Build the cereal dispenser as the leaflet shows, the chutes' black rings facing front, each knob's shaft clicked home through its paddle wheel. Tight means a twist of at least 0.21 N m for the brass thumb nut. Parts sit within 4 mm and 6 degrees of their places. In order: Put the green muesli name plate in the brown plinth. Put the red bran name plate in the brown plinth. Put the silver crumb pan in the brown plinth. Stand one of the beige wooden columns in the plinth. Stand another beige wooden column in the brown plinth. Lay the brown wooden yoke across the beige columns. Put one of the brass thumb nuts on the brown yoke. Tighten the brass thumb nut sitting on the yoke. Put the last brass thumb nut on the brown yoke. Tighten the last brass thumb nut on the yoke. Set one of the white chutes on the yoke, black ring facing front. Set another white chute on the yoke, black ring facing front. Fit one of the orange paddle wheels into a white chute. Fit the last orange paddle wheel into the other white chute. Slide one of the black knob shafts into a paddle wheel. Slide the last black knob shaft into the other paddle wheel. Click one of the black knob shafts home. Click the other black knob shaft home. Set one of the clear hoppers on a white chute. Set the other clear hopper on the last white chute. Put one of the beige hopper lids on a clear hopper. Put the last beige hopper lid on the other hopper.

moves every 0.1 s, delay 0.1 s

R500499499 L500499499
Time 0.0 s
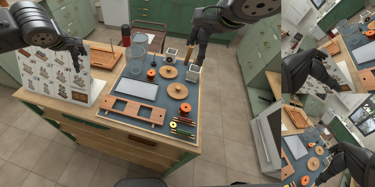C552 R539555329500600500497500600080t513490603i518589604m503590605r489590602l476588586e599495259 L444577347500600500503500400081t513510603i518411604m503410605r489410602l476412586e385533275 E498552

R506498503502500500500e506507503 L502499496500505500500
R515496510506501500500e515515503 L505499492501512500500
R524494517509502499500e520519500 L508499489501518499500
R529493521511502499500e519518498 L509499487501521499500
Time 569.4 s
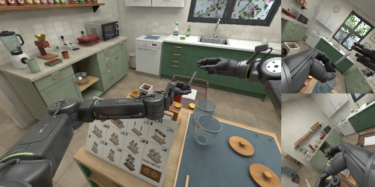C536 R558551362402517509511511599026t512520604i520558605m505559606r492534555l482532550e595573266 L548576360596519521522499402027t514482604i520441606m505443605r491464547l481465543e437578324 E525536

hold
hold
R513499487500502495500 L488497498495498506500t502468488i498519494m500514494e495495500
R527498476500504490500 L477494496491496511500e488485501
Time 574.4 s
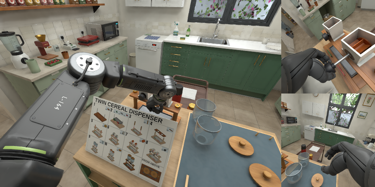C536 R629551308463584540549482585026t512520604i520558605m505559606r492534555l482532550e625560209 L522616370532595503579474445027t513482604i520441605m505443605r491464547l481465543e462541327 E525536

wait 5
L498499500
hold
hold
hold
L502500506
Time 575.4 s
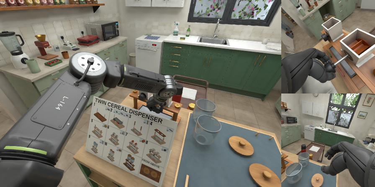C536 R629551308463584540549482585026t512520604i520558605m505559606r492534555l482532550e625561209 L522616371532595503579475445027t513482604i520441606m505443605r491464547l481465543e462542327 E525536

L506500513
L510499519500500499500
L511499519
L508499514
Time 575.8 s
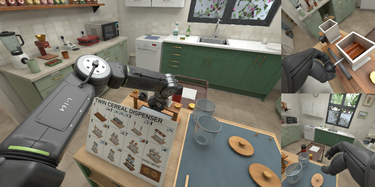C536 R629551308463584540549482585026t512520604i520558605m505559606r492534555l482532550e625561209 L525616376533595502579474445027t513482604i521441605m505443605r491464547l481465543e466544327 E525536

hold
hold
hold
hold
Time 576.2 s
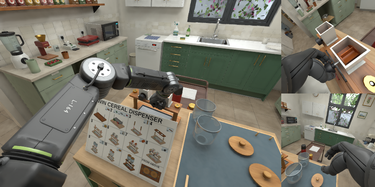C536 R629551308463584540549481585026t512520604i520558605m505559606r492534555l482532550e625561209 L526616378533594502579474445027t513482604i521441605m505443605r491464547l481465543e468545327 E525536

hold
L499499500
L500499502
L501499503
L502499504
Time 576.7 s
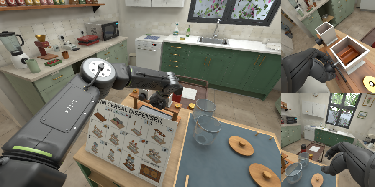C536 R629551308463584540549482585026t512520604i520558605m505559606r492534555l482532550e625560209 L527616378533594502579474445027t513482604i521441605m505443605r491464547l481465543e468546327 E525536

L503499505
L503499505
L503499506
L502499505
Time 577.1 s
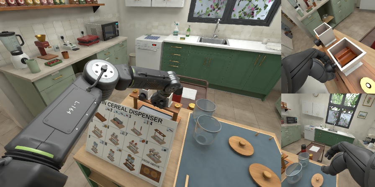C536 R629551308463584540549482585026t512520604i520558605m505559606r492534555l482532550e625560209 L528616380533594502579474445027t513482604i521441605m505443605r491464547l481465543e471547327 E525536

L501499503500500500500
hold
hold
L499500501
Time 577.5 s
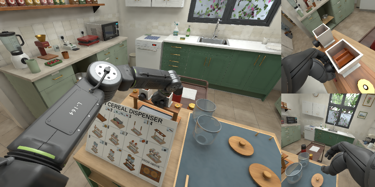C536 R629551308463584540549481585026t512520604i520558605m505559606r492534555l482532550e625561209 L529616381533595502579474445027t512482604i520441605m505443605r491464547l481465543e472548327 E525536

hold
hold
L499500500
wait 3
Lt504469489m500513496
Lt502484496i498509498m500506498
Lt500501500i500500501m500501500
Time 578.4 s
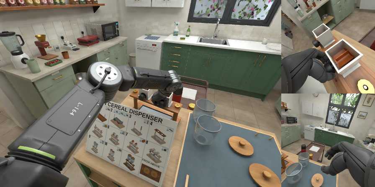C536 R629551309463584540549481585026t512520604i520558605m505559606r492534555l482532550e625561209 L529616381533595502579474445027t512482604i520441605m505443605r491464547l481465543e472548327 E525536

Li500499500m500499500
Lt500501500i501499500m500499500
Lt500501500i500498500m500498500
Lt501503500i500497500m500497500
